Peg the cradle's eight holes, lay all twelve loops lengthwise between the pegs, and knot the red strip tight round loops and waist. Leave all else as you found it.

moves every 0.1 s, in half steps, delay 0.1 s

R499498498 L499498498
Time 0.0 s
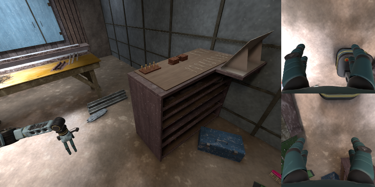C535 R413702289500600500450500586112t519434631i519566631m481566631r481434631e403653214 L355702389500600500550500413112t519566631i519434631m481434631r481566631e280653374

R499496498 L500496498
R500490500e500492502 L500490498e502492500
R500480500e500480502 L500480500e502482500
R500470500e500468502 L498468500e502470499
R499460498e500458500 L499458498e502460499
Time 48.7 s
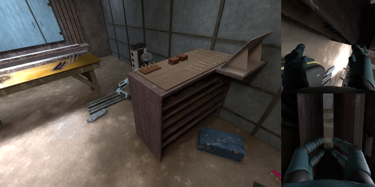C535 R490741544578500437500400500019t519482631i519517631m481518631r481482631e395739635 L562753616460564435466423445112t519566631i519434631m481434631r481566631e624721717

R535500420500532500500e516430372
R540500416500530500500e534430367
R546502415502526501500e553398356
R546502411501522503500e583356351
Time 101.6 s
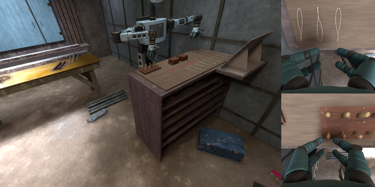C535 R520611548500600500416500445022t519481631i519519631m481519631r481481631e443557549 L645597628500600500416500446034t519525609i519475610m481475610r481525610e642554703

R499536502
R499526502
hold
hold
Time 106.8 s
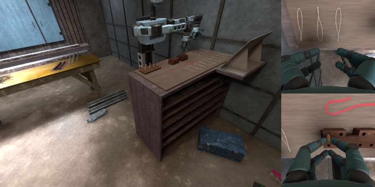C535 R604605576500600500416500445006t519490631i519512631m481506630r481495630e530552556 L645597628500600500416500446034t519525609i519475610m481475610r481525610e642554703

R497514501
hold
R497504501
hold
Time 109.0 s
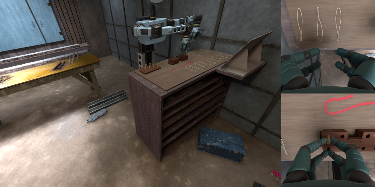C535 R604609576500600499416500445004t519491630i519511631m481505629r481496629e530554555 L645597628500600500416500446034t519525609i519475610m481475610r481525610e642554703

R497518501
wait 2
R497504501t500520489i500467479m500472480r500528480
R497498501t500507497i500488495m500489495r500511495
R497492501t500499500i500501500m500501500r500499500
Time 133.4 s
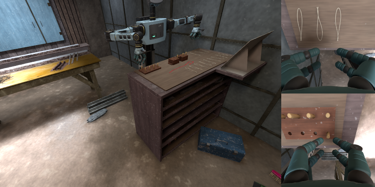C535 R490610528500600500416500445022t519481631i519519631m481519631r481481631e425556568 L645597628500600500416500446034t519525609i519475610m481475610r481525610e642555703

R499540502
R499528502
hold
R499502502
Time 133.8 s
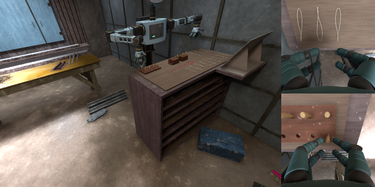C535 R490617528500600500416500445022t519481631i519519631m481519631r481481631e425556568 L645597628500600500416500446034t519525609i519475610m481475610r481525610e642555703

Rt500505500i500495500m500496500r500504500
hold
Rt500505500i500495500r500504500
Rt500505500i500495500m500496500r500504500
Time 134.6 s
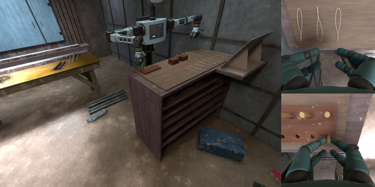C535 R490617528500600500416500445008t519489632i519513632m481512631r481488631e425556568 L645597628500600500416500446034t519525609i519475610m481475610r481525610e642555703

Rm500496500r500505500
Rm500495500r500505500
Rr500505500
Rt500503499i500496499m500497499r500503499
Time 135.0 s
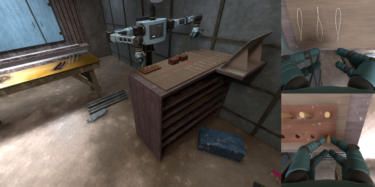C535 R490617528500600500416500445010t519487631i519514631m481508631r481493631e425556568 L645597628500600500416500446034t519525609i519475610m481475610r481525610e642555703

Rt500508497i500489496m500491495r500509495
Rt500511495i500484493m500486492r500515492
Rt500511496i500483493m500485492r500515492
Rt500510496
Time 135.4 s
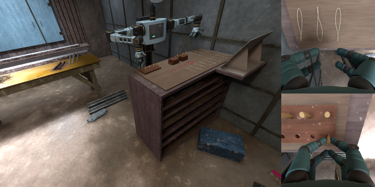C535 R490617528500600500416500445006t519490630i519512631m481506630r481495631e425556568 L645597628500600500416500446034t519525609i519475610m481475610r481525610e642555703

R499496502i500484493
R499472502
R501448503
R507432504
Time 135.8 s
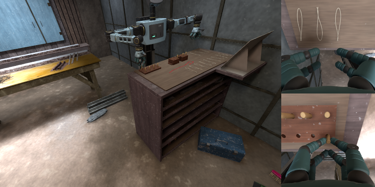C535 R490615528500600500416500445006t519490631i519512631m481506630r481495631e425556568 L645597628500600500416500446034t519525609i519475610m481475610r481525610e642555703

R522434507
R552450515
R586464522
R612478529e570494421 Le500502500
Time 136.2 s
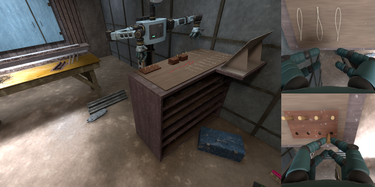C535 R496605529500600500416500445006t519490631i519512631m481506630r481495631e427556566 L644597628500600500416500446034t519525609i519475610m481475610r481525610e642555703

R623482531
R626484533
R625486535
R627488536
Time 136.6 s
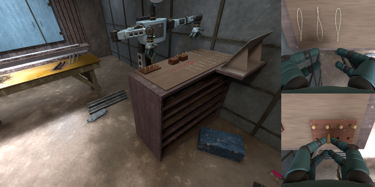C535 R517601534499600500416499445006t519490631i519512631m481506630r481495631e440555551 L645597628500600500416500446034t519525609i519475610m481475610r481525610e642555703

R625488535
R626486533
R626486533e628484464
R625490538e626484474
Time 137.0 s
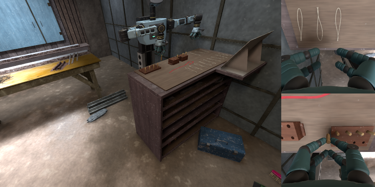C535 R539599540499600500416499445006t519490631i519512631m481506630r481495631e461553540 L645597628500600500416500446034t519525609i519475610m481475610r481525610e642555703

R621494542e626484486
R609506549
R593516551
R572526547
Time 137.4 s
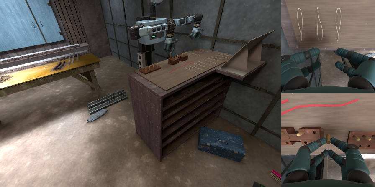C535 R560599548499600500416499445006t519490631i519512631m481506630r481495631e483550537 L645597628500600500416500446034t519525609i519475610m481475610r481525610e642555703

R553528536
R531522522
hold
hold
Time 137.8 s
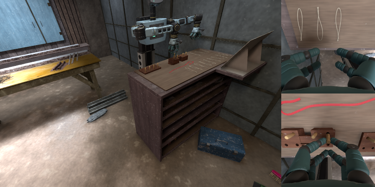C535 R569603554499600500416500445006t519490631i519512631m481506630r481495631e494552538 L645597628500600500416500446034t519525609i519475610m481475610r481525610e642555703

hold
hold
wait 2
R496500500
hold
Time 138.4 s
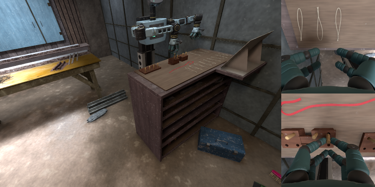C535 R570603554500600500416500445006t519490631i519512631m481506630r481495631e495552538 L645597628500600500416500446034t519525609i519475610m481475610r481525610e642555703

hold
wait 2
R496504500
R494508501
R494512501
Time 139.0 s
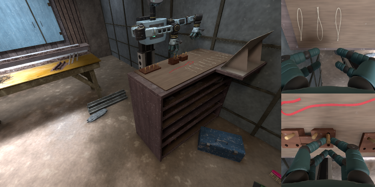C535 R569604553500600500416500445006t519490631i519512631m481506630r481495631e494552538 L645597628500600500416500446034t519525609i519475610m481475610r481525610e642555703

R497514501
R497514501
R497514501
hold
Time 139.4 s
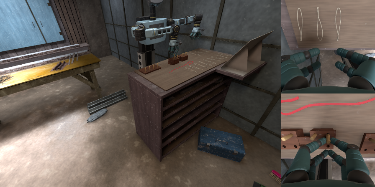C535 R569606553500600500416500445006t519490631i519512631m481506630r481495631e494553538 L645597628500600500416500446034t519525609i519475610m481475610r481525610e642555703

hold
hold
Rt500512495i500479489m500482490r500518489
R497506501t500521489i500467479m500470480r500530479
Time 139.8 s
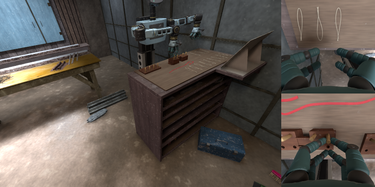C535 R569607554500600500416500445006t519490630i519512631m481506630r481495630e494554538 L645597628500600500416500446034t519525609i519475610m481475610r481525610e642555703

R497512501t500527484i500461470m500463470r500537469
R497520501i500461470
R497526501t500526484m500464470
R497528501
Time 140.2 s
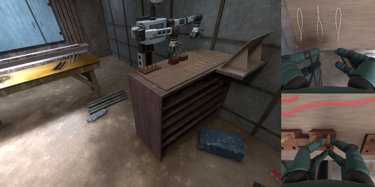C535 R569608553500600500416500445004t519490630i519511630m481505630r481496630e494554537 L645597628500600500416500446034t519525609i519475610m481475610r481525610e642555703

R497524501
hold
hold
R496502500t500520489i500468479m500471479r500530478
R496496500t500507497i500488495m500489494r500511494
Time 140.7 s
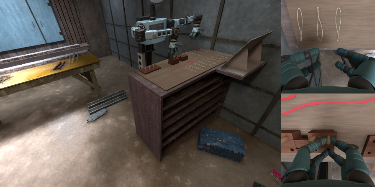C535 R569611553501600499416500445004t519491630i519511630m481505630r481496630e494555537 L645597628500600500416500446034t519525609i519475610m481475610r481525610e642555703

R496492500t500499500i500501500m500501500r500499500
R497484501t500497500i500503500m500503500r500497500
R496470502t500496500i500505500m500505500r500495500
R496456502t500492500i500508500m500510500r500489500
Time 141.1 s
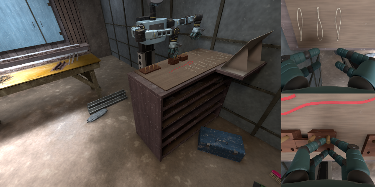C535 R569610553500600500416500445009t519488630i519513631m481507630r481493631e494555537 L645597628500600500416500446034t519525609i519475610m481475610r481525610e642555703

R493452500i500506500m500510500
R485456493t500497501i500503501m500508501r500492501
R446478480
R407498464
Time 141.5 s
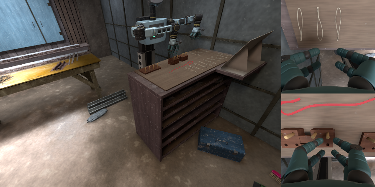C535 R568602553500600500416500445023t519481630i519519631m481517631r481483631e493552538 L645597628500600500416500446034t519525609i519475610m481475610r481525610e642555703

R374514455m500501500
R365518451r500499500
R367520452
R374522452
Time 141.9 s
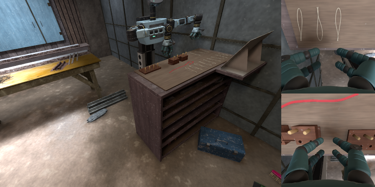C535 R550603546501600500416501445022t519481631i519519632m481519631r481482631e474553537 L645597628500600500416500446034t519525609i519475610m481475610r481525610e642555703

R389530455e395510534
R407534457e416508534
R441526469t500499500
R471514486
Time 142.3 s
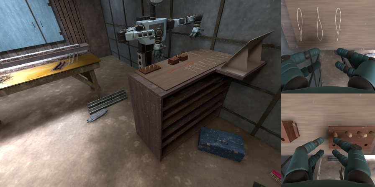C535 R531608538501600500416501445022t519481631i519519632m481519631r481481631e454555543 L645597628500600500416500446034t519525609i519475610m481475610r481525610e642554703

hold
hold
hold
hold
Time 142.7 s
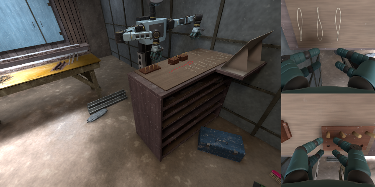C535 R527610536500600500416500445023t519481631i519519632m481519631r481481631e451556544 L645597628500600500416500446034t519525609i519475610m481475610r481525610e642555703

hold
R498514499
R498528499
R498540499
R497542501
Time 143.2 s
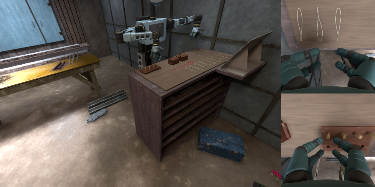C535 R527612536500600500416500445023t519481631i519519632m481519631r481481631e451556544 L645597628500600500416500446034t519525609i519475610m481475610r481525610e642555703

R497530501
hold
hold
Rt500505500i500494500m500495500r500506500
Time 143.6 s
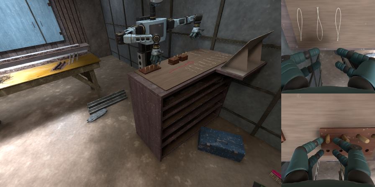C535 R527617535500600500416500445023t519481631i519519632m481519631r481481631e451558544 L645597628500600500416500446034t519525609i519475610m481475610r481525610e642555703

hold
R499500502t500505500i500494500m500495500r500506500
Rt500505500i500494500m500495500r500506500
Rt500505500i500494500m500495500r500506500
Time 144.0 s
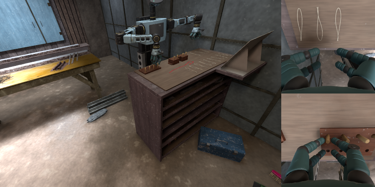C535 R527617535500600500416500445013t519485631i519514632m481515631r481486631e451558544 L645597628500600500416500446034t519525609i519475610m481475610r481525610e642555703

Rt500505500i500494500m500495500r500506500
Rt500500499i500499499m500495500r500506500
Rt500499499m500495500
Rm500495500
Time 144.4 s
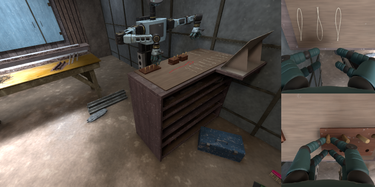C535 R527617536500600500416500445008t519488632i519512633m481509631r481493631e451558544 L645597628500600500416500446034t519525609i519475610m481475610r481525610e642555703

Rt500506499i500490497m500495498r500506497
Rt500511496i500484494m500490494r500512493
Rt500514495i500481492m500485492r500517491
Rm500486492
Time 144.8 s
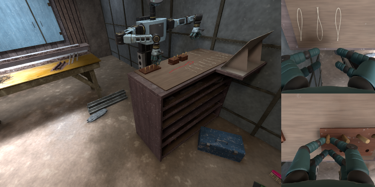C535 R527618536500600500416500445007t519488631i519511632m481507631r481495631e451558544 L645597628500600500416500446034t519525609i519475610m481475610r481525610e642555703

Rt500512495r500515492
R499494502i500481491
R499472502
R499446502
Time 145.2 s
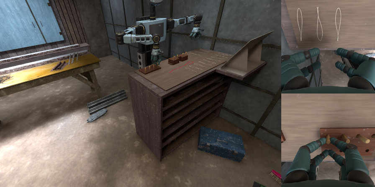C535 R527617536500600500416500445006t519489631i519511632m481507630r481496631e451558544 L645597628500600500416500446034t519525609i519475610m481475610r481525610e642555703

R505430508
R517430518
R543442540
R569452559e573476471
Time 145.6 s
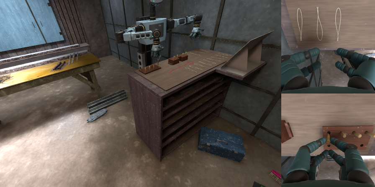C535 R528607537500600500416500445006t519489631i519511632m481507630r481496631e452556544 L645597628500600500416500446034t519525609i519475610m481475610r481525610e642555703

R590462575e597474467
R600468581
R603478583
R605486582
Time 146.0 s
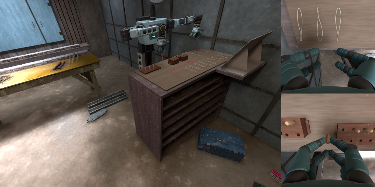C535 R542600548500600500416500445006t519489631i519511632m481507630r481496631e467551539 L645597628500600500416500446034t519525609i519475610m481475610r481525610e642555703

R607494578
R608500576
R611502576
R611504576
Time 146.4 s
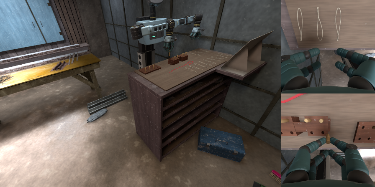C535 R561598561499600500416499445006t519489631i519511632m481507630r481496631e490549537 L645597628500600500416500446034t519525609i519475610m481475610r481525610e642555703

R611504576
R610506573
R603508569
R593514562
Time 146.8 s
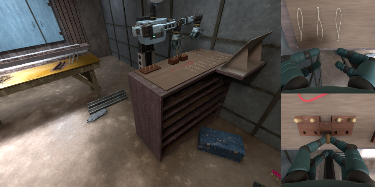C535 R581599575499600500416499445006t519489631i519511632m481507630r481496631e512549543 L645597628500600500416500446034t519525609i519475610m481475610r481525610e642555703

R575522550
R554526537
R531520522
hold
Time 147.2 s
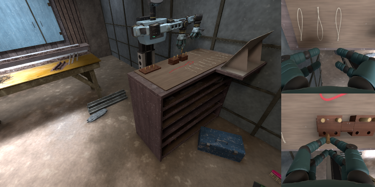C535 R596602584499600500416499445006t519489631i519511632m481507630r481496631e526550552 L645597628500600500416500446034t519525609i519475610m481475610r481525610e642555703

R502504501
hold
hold
R497504498
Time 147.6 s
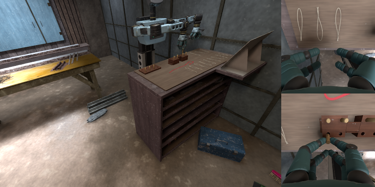C535 R598603585500600500416500445006t519489631i519511632m481507630r481496631e528551554 L645597628500600500416500446034t519525609i519475610m481475610r481525610e642555703

R495508497
R494512498
R496514500500502500500
R497514501
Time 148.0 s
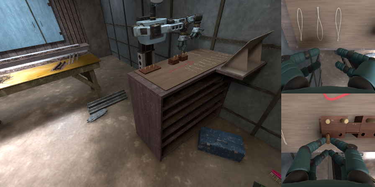C535 R597605585500600500416500445006t519489631i519511632m481507630r481496631e527551553 L645597628500600500416500446034t519525609i519475610m481475610r481525610e642555703

R497514501
hold
hold
hold
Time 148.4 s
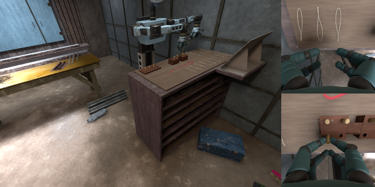C535 R597607585500600500416500446006t519489631i519511632m481507630r481496631e527552553 L645597628500600500416500446034t519525609i519475610m481475610r481525610e642555703

R497504501t500514494i500477488m500482490r500519489
R497506501t500522488i500465477m500470480r500530478
R497512501t500528482i500458467m500463470r500537468
R497520501
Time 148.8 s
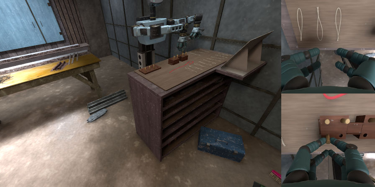C535 R597607585500600500416500446005t519489631i519510632m481506630r481496630e527552553 L645597628500600500416500446034t519525609i519475610m481475610r481525610e642555703

R497526501t500527483i500458467
R497528501
Rt500526484
hold
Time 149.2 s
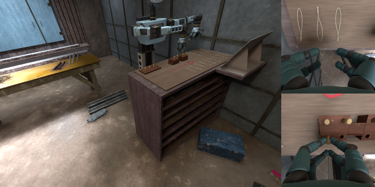C535 R597610585500600500416500446004t519491630i519510632m481506630r481497630e528554553 L645597628500600500416500446034t519525609i519475610m481475610r481525610e642555703

R497510501
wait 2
R497504501t500514494i500475487m500479488r500521487
R497498501t500499500i500499500m500499500r500499500
R497492501t500498500i500502500m500502500r500498500
